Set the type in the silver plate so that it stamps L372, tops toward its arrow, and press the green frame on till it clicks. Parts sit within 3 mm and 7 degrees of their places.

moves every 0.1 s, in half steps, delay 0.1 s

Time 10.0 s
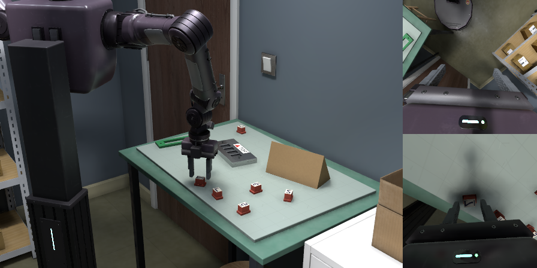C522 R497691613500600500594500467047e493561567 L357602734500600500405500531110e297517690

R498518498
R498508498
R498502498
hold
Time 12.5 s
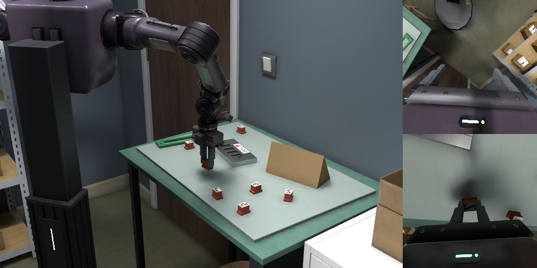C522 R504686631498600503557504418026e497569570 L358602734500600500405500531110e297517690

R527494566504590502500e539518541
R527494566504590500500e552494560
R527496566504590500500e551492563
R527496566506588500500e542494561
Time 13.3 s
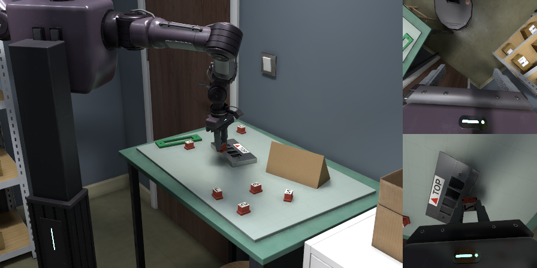C522 R517684662506600508434510426026e515573592 L358602734500600500405500531110e296517690

R522486555502556498500
R519490547502544498500
R514498533502530498500
R508502522500518498500
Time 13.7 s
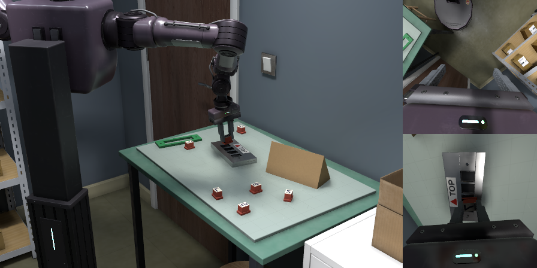C522 R523682673510599506410512457026e520573605 L358602734500600500405500531110e296517690

R503504510500510500500
R500504502500506500500
hold
R498500498
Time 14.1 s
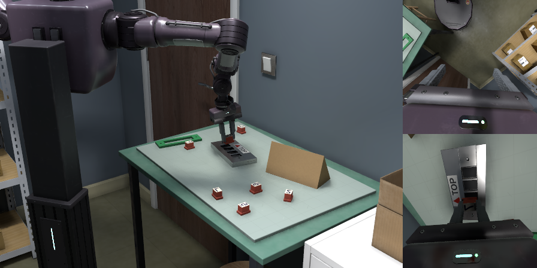C522 R524683676511599504408512464026e521573610 L358602734500600500405500531110e296517690

hold
hold
R498508498
R498516496500498500500
R500520496
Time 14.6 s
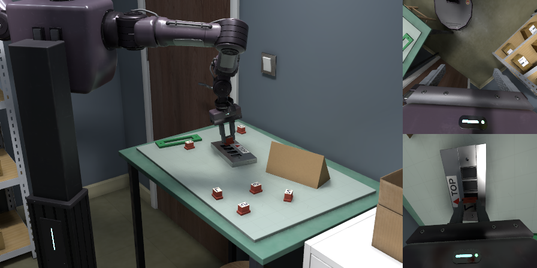C522 R524685675511599504408512464026e522573611 L358602734500600500405500531110e296517690

R500522496
R498516498
R498508500
R498504498
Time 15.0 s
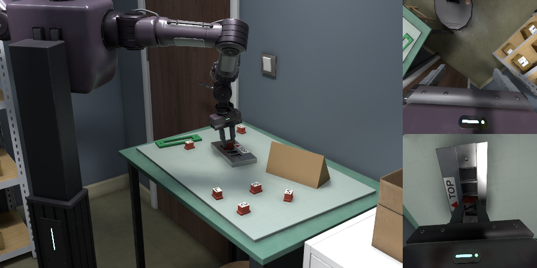C522 R524689675511599504408512463026e522574613 L358602734500600500405500531110e296517690

R496502498
R494500496
R494500496
R496502496500498502500
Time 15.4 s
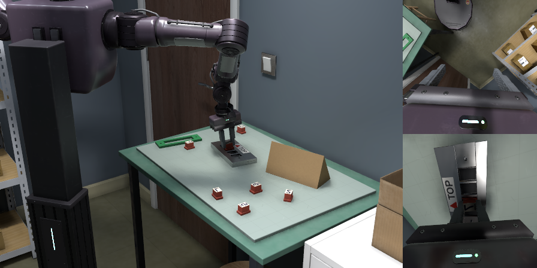C522 R524690675511599505408512463026e522574614 L358602734500600500405500531110e296517690

R496504498498498506500
R496506498497500510500
R498506498495500512500
R498504498495500512500
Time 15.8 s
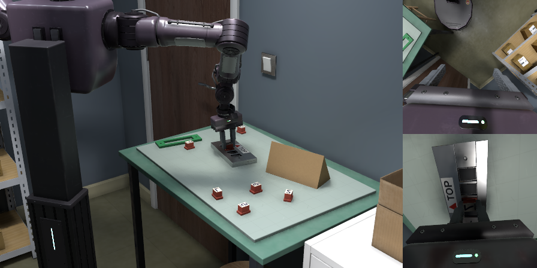C522 R524691675506600503407507463026e522574615 L358602734500600500405500531110e296517690

R498502498495500510500
hold
hold
hold
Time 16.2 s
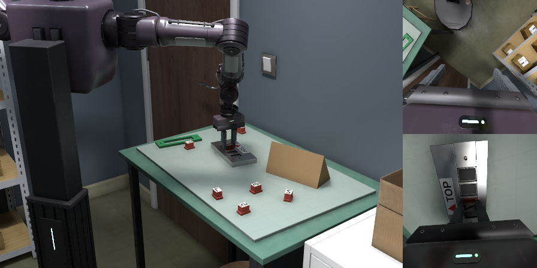C522 R524692675500600500407500462026e523574618 L358602734500600500405500531110e296517690

R498500498500500500521
hold
hold
hold
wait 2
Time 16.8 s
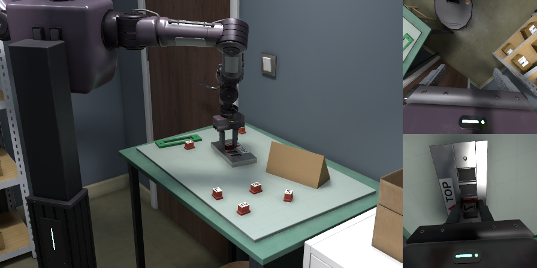C522 R524692675500600500407500462045e523574618 L358602734500600500405500531110e296517690

R498490500
R498476498
R500464506500494500500
R506458522500482500500
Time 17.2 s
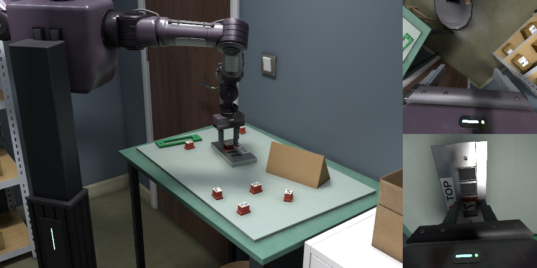C522 R524690675500600500407500462047e522574616 L358602734500600500405500531110e296517690

R511462543500466500500
R517476565500448500500
R521488577500432500500
R522494579500424500500
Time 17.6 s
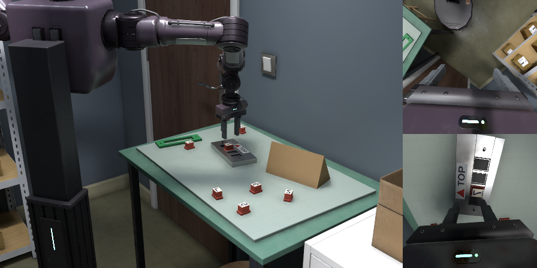C522 R527683684500600500420500440047e523573622 L357602734500600500405500531110e296517690

R519496575500422498500
R519496573502418498500e492494585
R519496571502418500500
R519498573502418500500
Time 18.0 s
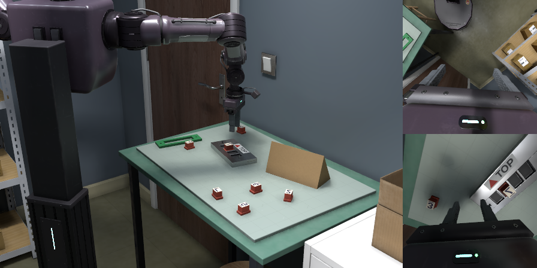C522 R532682702500600500467500405047e522573639 L358602734500600500405500531110e296517690

R519500573502422498500
R519502571500430498500
R516506563500442500500
R514510551502456500500e466526565
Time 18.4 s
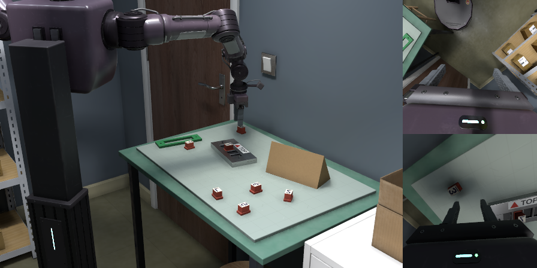C522 R537682718500600500525500403047e517573657 L358602734500600500405500531110e296517690

R511512537502470498500e469532548
R506512522500480498500e473530538
R503510512500488500500
R500506504502494500500
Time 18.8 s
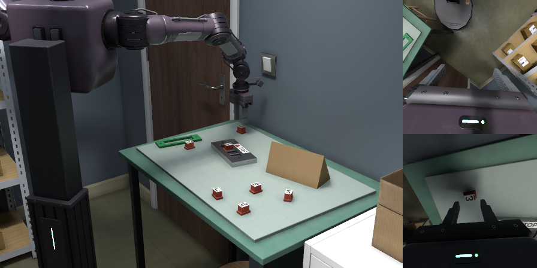C522 R539685727500600500549500413047e510578668 L357602734500600500405500531110e296517690

R498504498
hold
hold
hold
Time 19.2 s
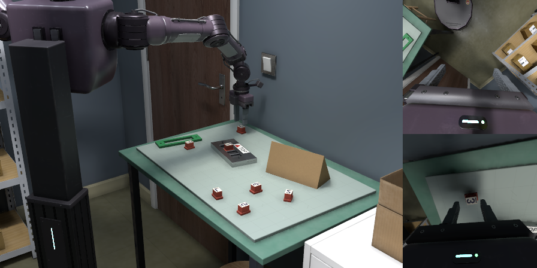C522 R539687728500600501551501414047e510580669 L357602734500600500405500531110e296518690

R500504494500494500500
R501512492500490500500
R502520494500490500500
R500524496500490498500
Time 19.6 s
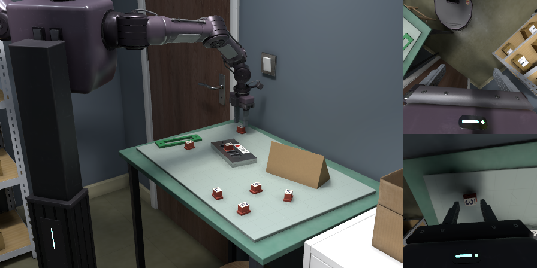C522 R540689728499600500555501417047e509580669 L357602734500600500405500531110e296518690

R498524496
R498516498
R498510498
R498504498
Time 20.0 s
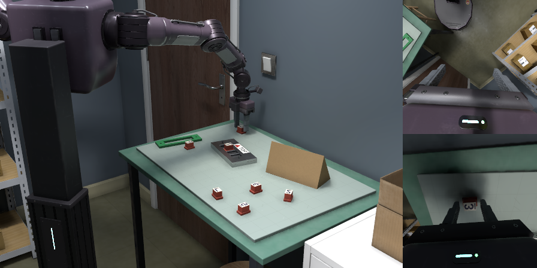C522 R540694728500600500558500419047e508584671 L357602734500600500405500531110e296517690

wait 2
R498498496500500500460
R498498496500500500460
R498498496500500500460
hold
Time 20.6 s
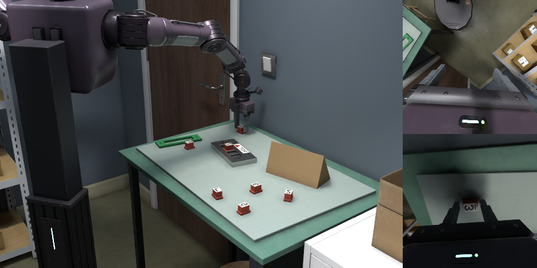C522 R540694728500600500558500419047e507585671 L357602734500600500405500531110e296518690

R498496496500500500460
R498498496500500500472
hold
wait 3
R496482494500504500500
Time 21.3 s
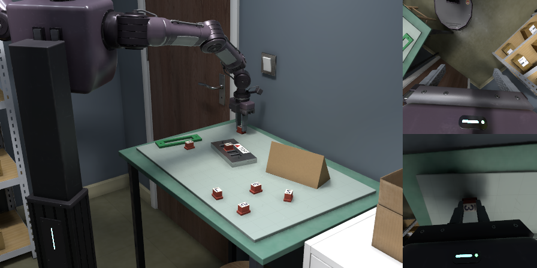C522 R540694727500600500558500419026e507585671 L357602734500600500405500531110e296517690

R495466484500510500500
R489460463502526502500
R484464439504542502500
R481468423504558502500
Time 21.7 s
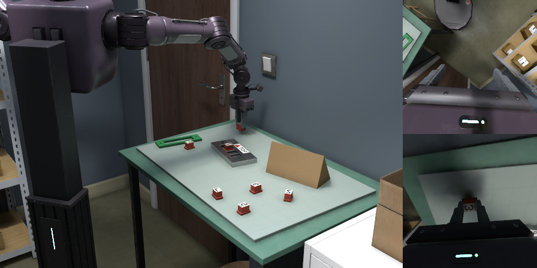C522 R539689724500600500550500413026e512580664 L357602734500600500405500531110e296518690

R478472415504570502500
R478478417504576502500
R478482421504578502500
R479484423506580502500
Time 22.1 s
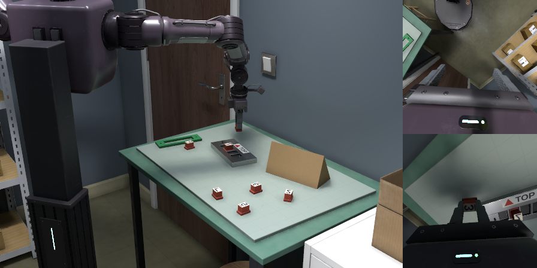C522 R535683706501600504502504400026e522576640 L358602734500600500405500531110e296518690

R481486423506580500500
R480488419504578498500
R480490419504576498500
R480494421504570498500
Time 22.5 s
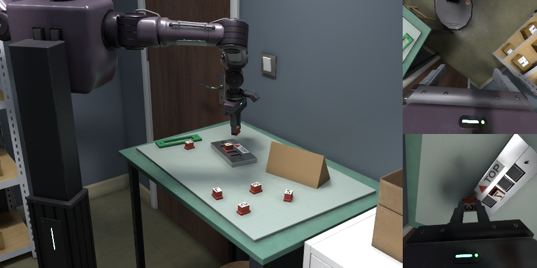C522 R531681689505600507445509417026e523575620 L358602734500600500405500531110e296517690

R483498425502560498500
R483500435500548498500
R486504447500536498500
R491508463500524500500
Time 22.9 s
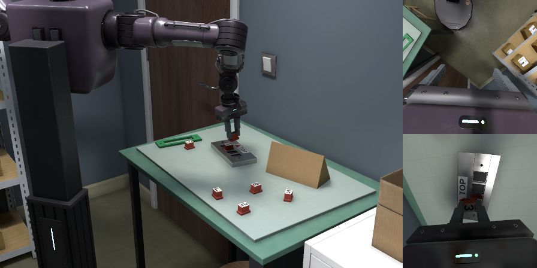C522 R528680673510599506414511451026e520573605 L358602734500600500405500531110e296517690

R492512476500514500500
R495510488500508500500
R498506494
hold
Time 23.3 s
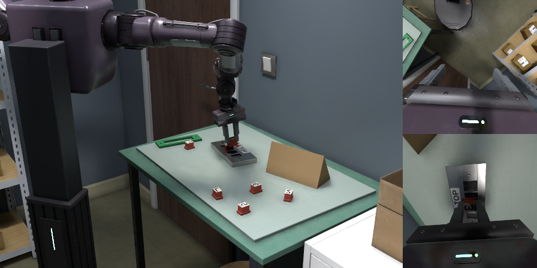C522 R527682668511599504408512463026e519572602 L358602734500600500405500531110e296517690

hold
hold
R498508498
R498518498
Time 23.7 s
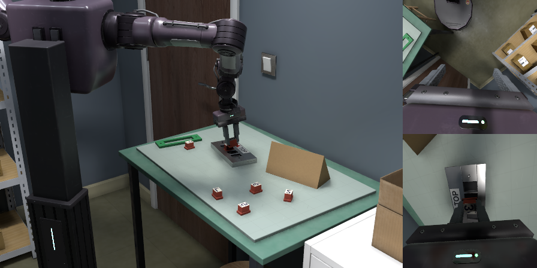C522 R527683668511599504408512463026e519572602 L358602734500600500405500531110e296517690

R498522500
R500522500502502498500
R500516498
R498508498
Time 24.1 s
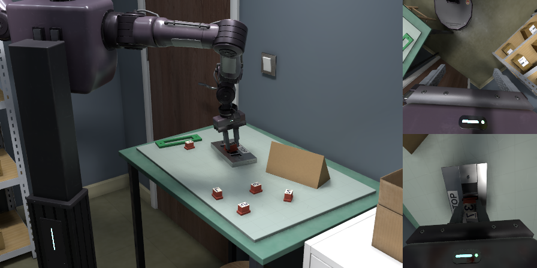C522 R527688667512599505408512464026e520573605 L358602734500600500405500531110e296517690

R496504500
R496502498
R496500496
R494500496
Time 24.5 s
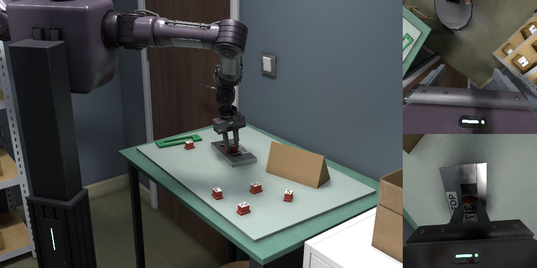C522 R527690668512599505408513464026e520573606 L358602734500600500405500531110e296517690

R494500498498500502500
R496504498496500506500
R498506498497500510500
R498506498497500512500
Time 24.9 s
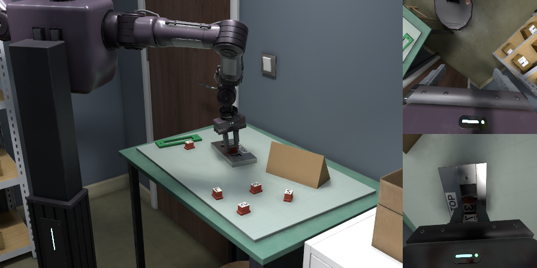C522 R527691667509600503407509464026e520574607 L358602734500600500405500531110e296517690

R498504498495500512500
R498502498495500510500
R498500500
hold
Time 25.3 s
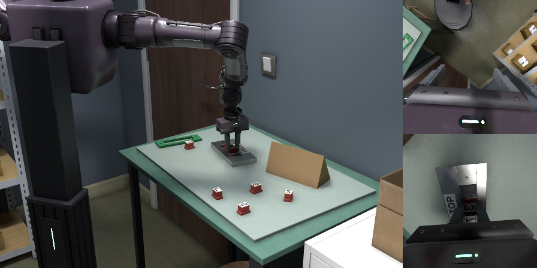C522 R527692668500600500407500464026e521575610 L358602734500600500405500531110e296517690

hold
R498500498500500500521
hold
hold
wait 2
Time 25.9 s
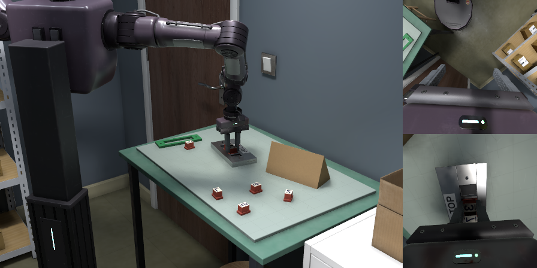C522 R527692668500600500407500464026e521575610 L358602734500600500405500531110e296517690

hold
hold
hold
R498490498
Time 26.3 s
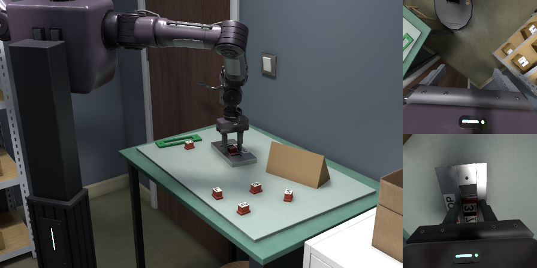C522 R527692668500600500407500464047e521575610 L358602734500600500405500531110e296517690

R498476498
R497464490502502500500
R492458476502510500500
R489466451500522500500
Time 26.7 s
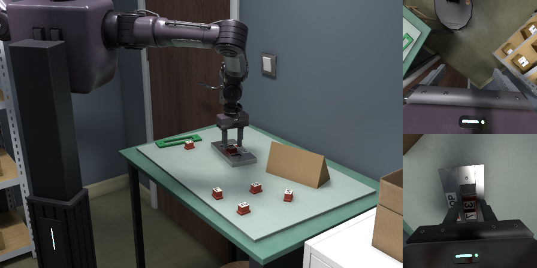C522 R527686666500600501406500465047e521573607 L358602734500600500405500531110e296517690

R483478425500534500500e473490430 Le504498504
R477488407500546500500e460492415
R475494402500554500500
R477496399500560500500
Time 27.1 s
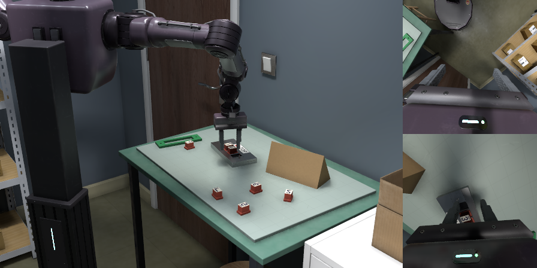C522 R523682649500600501400500494047e514571591 L358602734500600500405500531110e296517690

R479496401500564502500
R479498403500564502500e437486428
R477500403498564500500e435488436
R477500403500564500500e430486441
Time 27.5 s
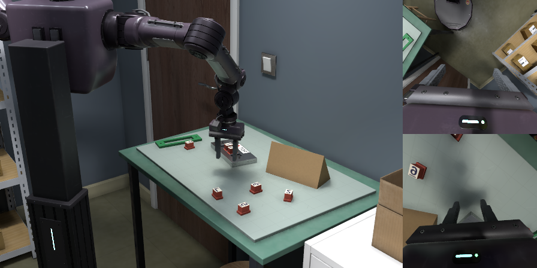C522 R519682628500600500409500541047e501567574 L358602734500600500405500531110e296517690

R477502401500562500500e426484445
R479504405500558500500e437474460
R480506411500550500500e456460479
R483506423500538500500e471458492
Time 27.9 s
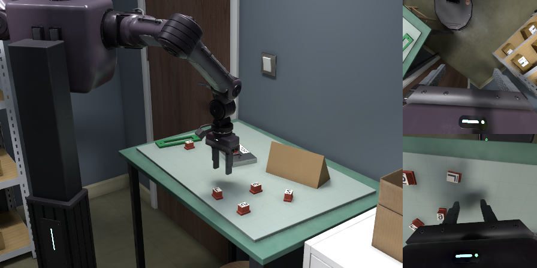C522 R514683607500600500437500578047e486562562 L357602734500600500405500531110e297517690

R488508437500528500500e488466501
R489512453500520500500e498476504
R492512469500512500500e504486506
R495512482500506500500e511494507
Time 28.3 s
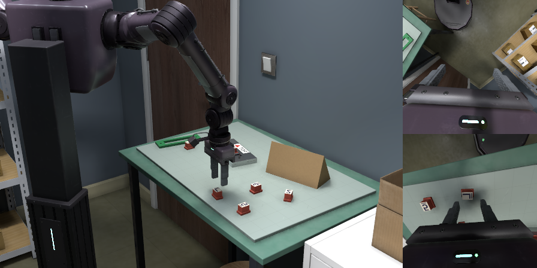C522 R512685594500600500454500589047e482555561 L357602734500600500405500531110e297517690

R497508492e513494509
R498504496500502500500e511496507
hold
hold
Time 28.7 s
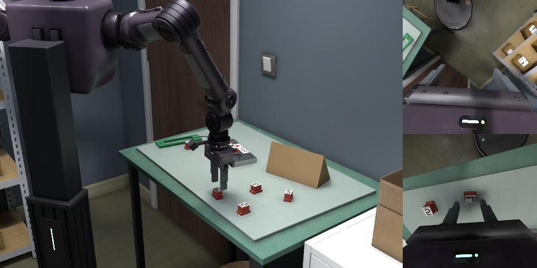C522 R512687593500600500456500590047e484554563 L358602734500600500405500531110e297517690

hold
R492504499e508498505
R488512497500504500500e515498509
R490520497e523504514
R496526496500504500500e523512512
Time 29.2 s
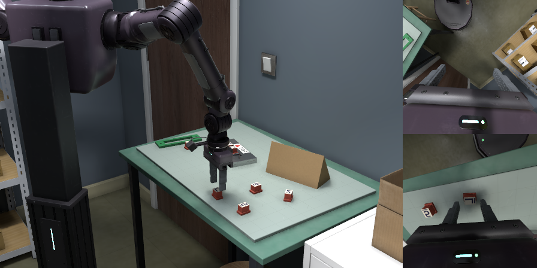C522 R511688593500600500457500590047e486553564 L357602734500600500405500531110e297517690

R498524498
R498518500
R498510498
R498506498
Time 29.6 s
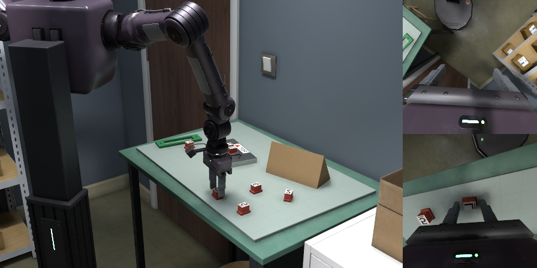C522 R510694593500600500459500591047e490556566 L358602734500600500405500531110e297517690

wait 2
R498498498500500500460
R498498498500500500460
R498498498500500498460
hold
